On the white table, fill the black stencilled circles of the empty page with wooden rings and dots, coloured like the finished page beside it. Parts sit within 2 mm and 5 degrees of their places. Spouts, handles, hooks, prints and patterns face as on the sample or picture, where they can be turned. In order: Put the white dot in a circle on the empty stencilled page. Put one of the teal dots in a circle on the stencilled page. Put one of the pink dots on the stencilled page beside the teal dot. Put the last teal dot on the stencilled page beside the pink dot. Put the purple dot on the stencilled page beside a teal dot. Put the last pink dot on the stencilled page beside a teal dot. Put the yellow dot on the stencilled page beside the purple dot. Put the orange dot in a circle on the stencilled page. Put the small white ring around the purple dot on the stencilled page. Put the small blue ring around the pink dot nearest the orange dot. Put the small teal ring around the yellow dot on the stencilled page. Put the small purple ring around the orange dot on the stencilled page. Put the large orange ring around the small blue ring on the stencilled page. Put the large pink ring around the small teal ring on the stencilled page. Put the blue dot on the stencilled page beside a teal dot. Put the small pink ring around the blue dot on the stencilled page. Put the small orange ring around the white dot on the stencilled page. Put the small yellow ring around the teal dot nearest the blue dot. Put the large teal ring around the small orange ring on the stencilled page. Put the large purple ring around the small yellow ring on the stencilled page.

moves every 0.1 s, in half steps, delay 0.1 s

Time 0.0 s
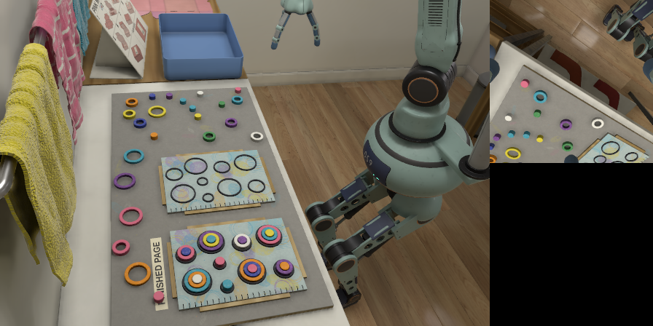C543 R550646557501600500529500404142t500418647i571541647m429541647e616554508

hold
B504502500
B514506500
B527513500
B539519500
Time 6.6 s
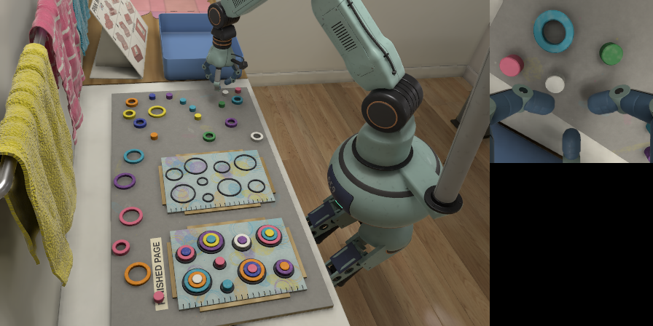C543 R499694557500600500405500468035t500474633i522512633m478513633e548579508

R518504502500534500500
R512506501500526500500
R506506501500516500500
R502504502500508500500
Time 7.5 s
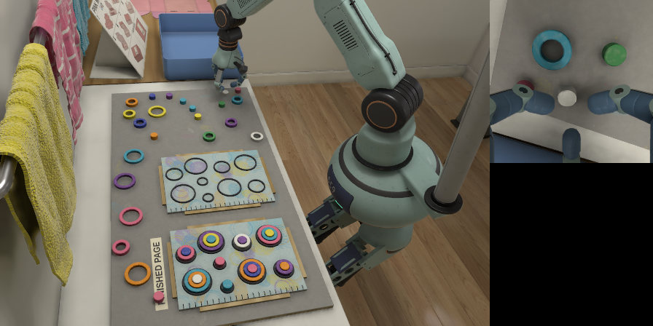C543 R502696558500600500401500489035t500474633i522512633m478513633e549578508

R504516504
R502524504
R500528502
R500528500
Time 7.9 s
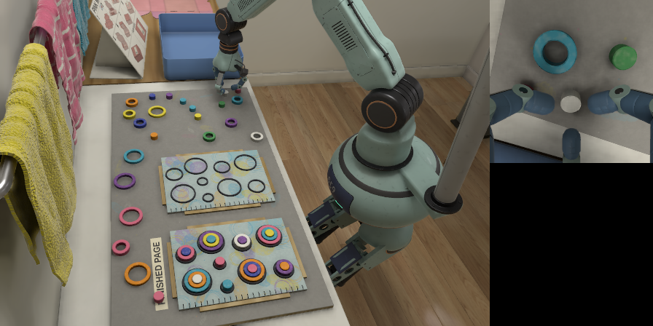C543 R503700559500600500401500489035t500474633i522512633m478513633e548581509

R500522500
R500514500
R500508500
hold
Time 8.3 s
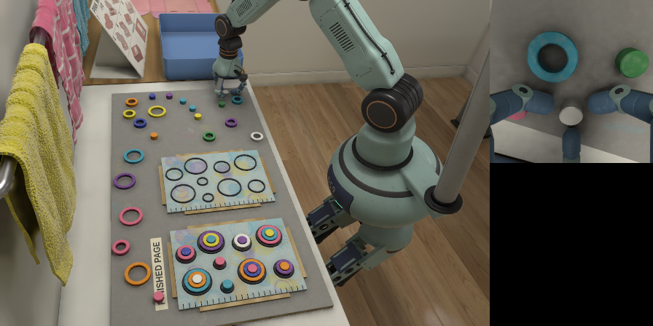C543 R503704559500600500401500489035t500474633i522512633m478513633e547582510

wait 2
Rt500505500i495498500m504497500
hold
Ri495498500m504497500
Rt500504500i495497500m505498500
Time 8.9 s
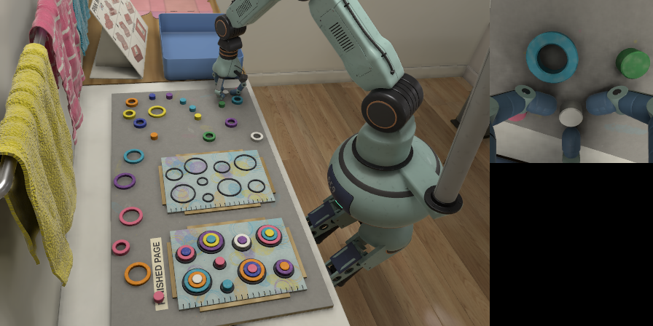C543 R503704559500600500401500489027t500479633i519511633m481511633e547582510

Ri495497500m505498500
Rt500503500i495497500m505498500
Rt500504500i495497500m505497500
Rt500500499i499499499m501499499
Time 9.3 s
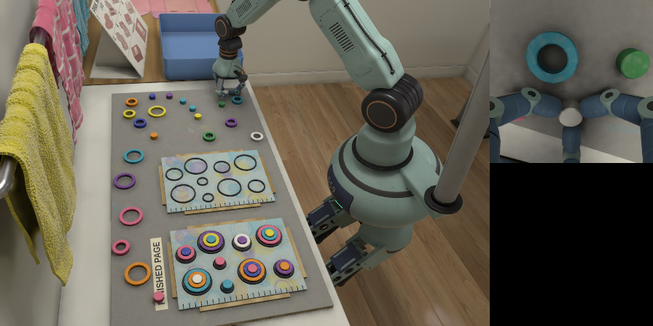C543 R503704559500600500401500489018t500482633i514508634m485509633e547582510

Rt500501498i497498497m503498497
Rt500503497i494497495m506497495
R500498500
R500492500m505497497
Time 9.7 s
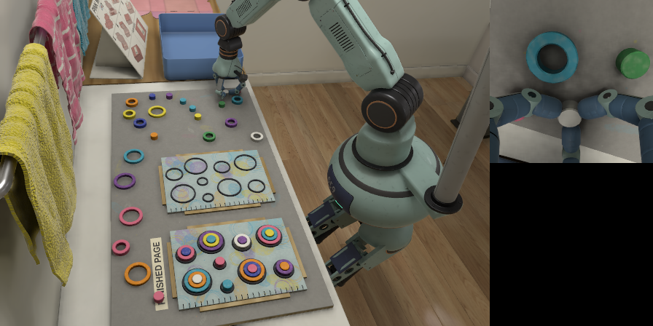C543 R503704559500600500401500489017t500482632i514507632m486508632e547582510

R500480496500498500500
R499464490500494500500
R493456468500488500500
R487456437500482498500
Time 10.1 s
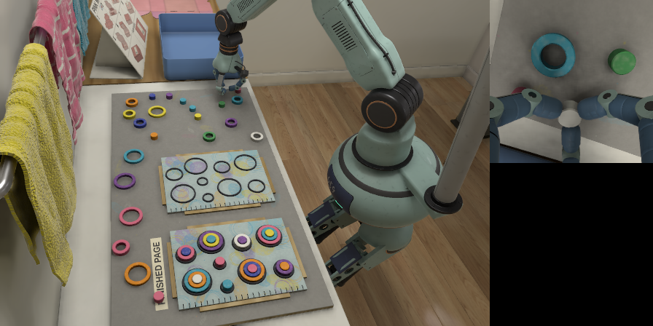C543 R502697556500600501401500484017t500482632i513507632m486508632e549578507

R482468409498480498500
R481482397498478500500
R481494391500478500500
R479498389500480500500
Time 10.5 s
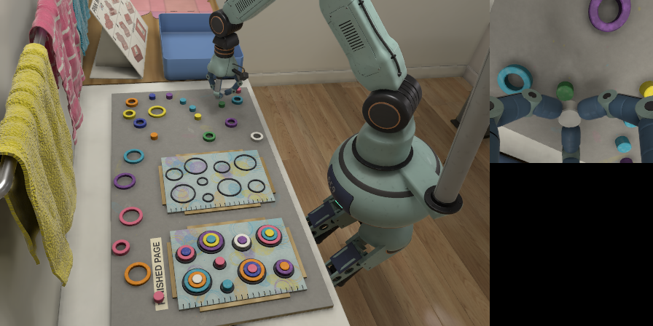C543 R498692534500600500405500469017t500482632i513507632m486508632e551572494

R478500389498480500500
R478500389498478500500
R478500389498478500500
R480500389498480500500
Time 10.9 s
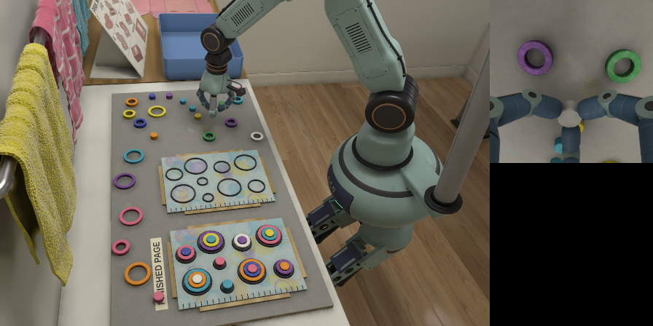C543 R493692510500600500411500454017t500482632i513507632m486508632e551569483

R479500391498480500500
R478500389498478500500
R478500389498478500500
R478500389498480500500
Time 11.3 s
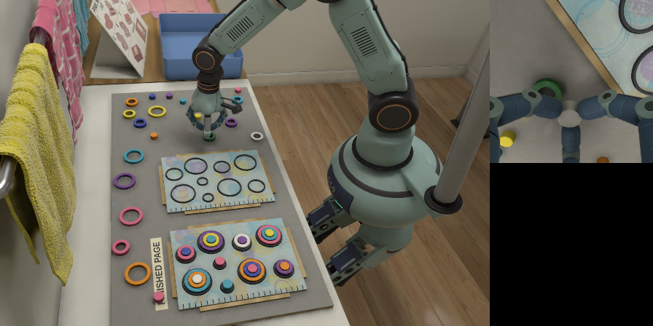C543 R489692486500600500420500441017t500482632i513507632m486508632e550569474

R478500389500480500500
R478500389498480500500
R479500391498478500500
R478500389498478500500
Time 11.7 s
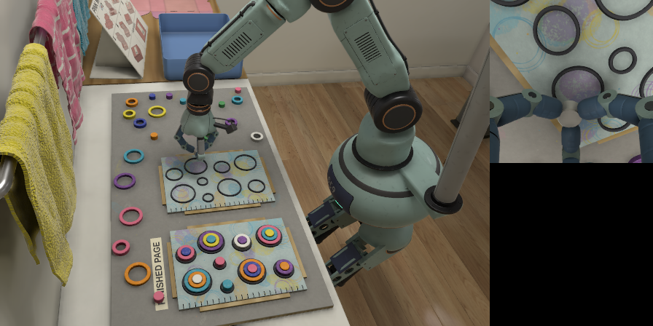C543 R484692462500600500430501429017t500482632i513507632m486508632e548571465

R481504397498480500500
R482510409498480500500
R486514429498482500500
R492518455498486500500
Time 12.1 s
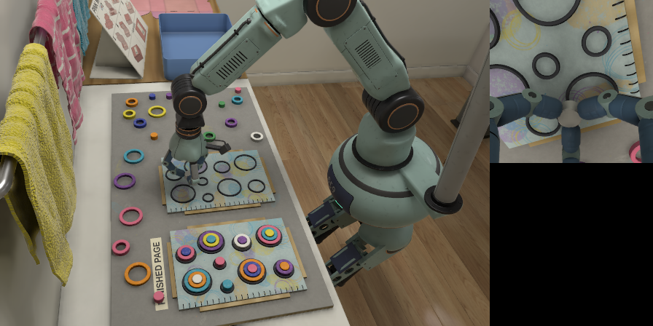C543 R480694442501600500441500419017t500482632i513507632m486508632e545575457

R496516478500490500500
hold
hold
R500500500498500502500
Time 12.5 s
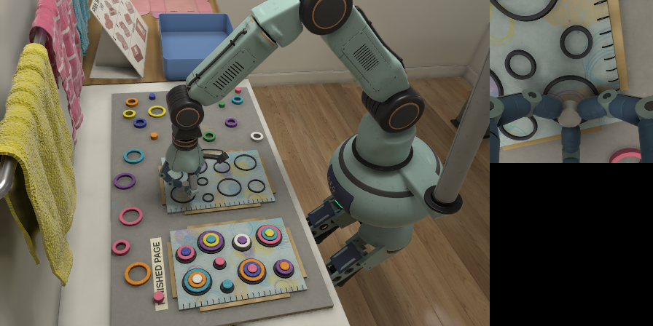C543 R479696439501600500445501417017t500482632i513507632m486508632e544577455

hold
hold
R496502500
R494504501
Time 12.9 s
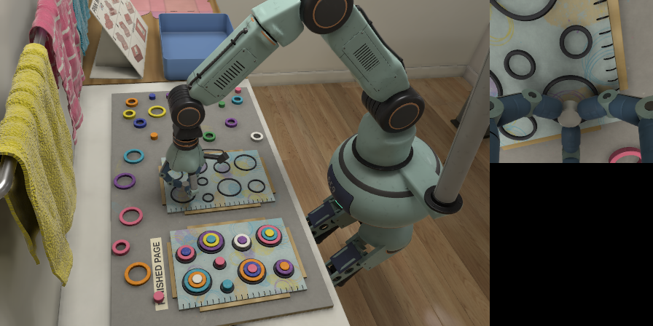C543 R479697439500600500445500417017t500482632i513507632m486508632e544577456

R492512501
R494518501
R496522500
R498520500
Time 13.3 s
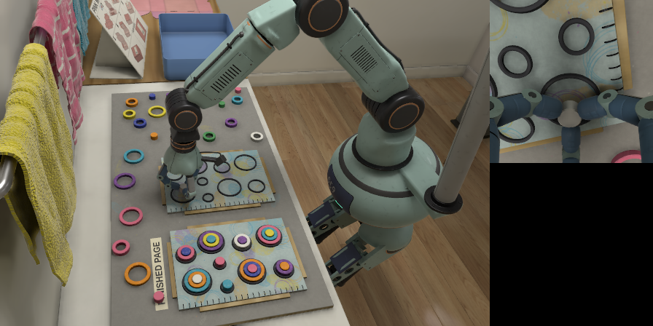C543 R478700439500600500445500417017t500482632i513507632m486508632e542579455

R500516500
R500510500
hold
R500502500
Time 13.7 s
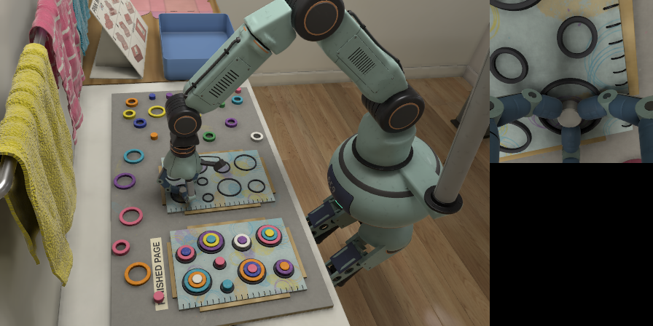C543 R478702439500600500445500417017t500482632i513507632m486508632e540580455

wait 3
Rt500502499i497498498m504498498
R500500500t500501500i499499500m501499500
Rt500499500i501501500m499501500
Rt500497500i503502500m497502500
R500500500t500497500
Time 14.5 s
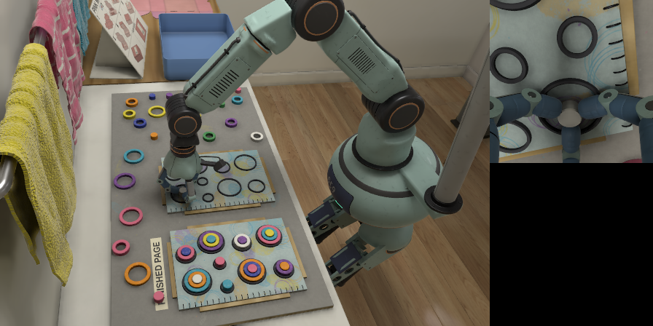C543 R478702439500600500445500417020t500481632i515508632m484509632e540580455

hold
Ri502501500
Ri502501500m499501500
R500498500
R500488500i501501500
R500474502
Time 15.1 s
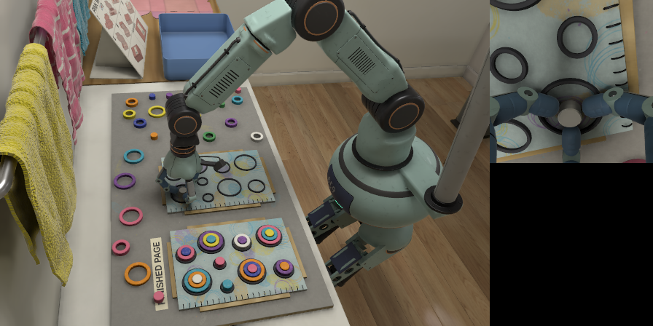C543 R478702439500600500445500417026t500479632i518510632m482510632e541580455

R498466518500496500500
R495466541500490500500
R494476569500486500500
R492486589502482498500
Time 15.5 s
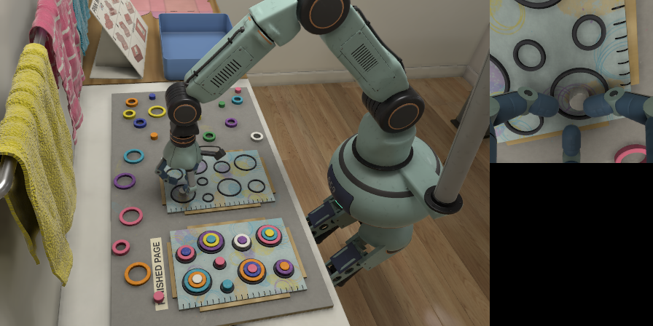C543 R477695445500600499449499414026t500479632i518510632m482510632e544576459

R490494599502480498500
R489498603500480500500
R491500603500480502500
R491502603502478502500
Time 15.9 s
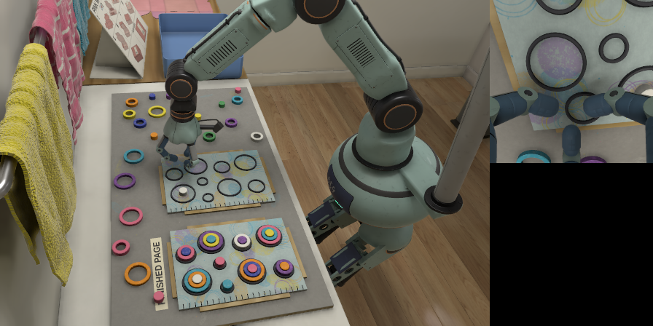C543 R475694467500600499462499407026t500479632i518510632m482510632e543576468

R489502603502478500500
R489500601502480500500
R491500601502480500500
R491500603502480500500
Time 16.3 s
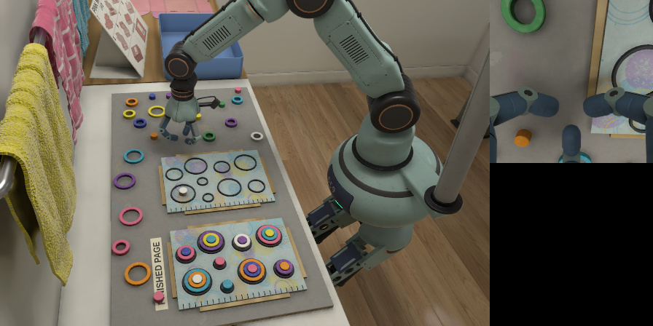C543 R473694489500600499477499403026t500479632i518510632m482510632e541578478

R489500603502480500500
R489500603502478500500
R491500603500478500500
R491500601500480500500
